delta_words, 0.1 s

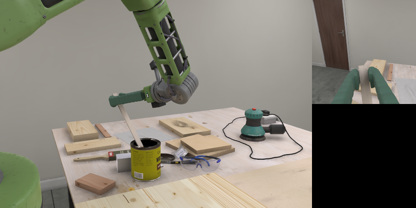R -138 217 1088, -66 25 71, 71 -10 70, 21. Camera 1345, 0 21 98, 100 1 0

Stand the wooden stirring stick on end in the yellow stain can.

R right 0 open 24
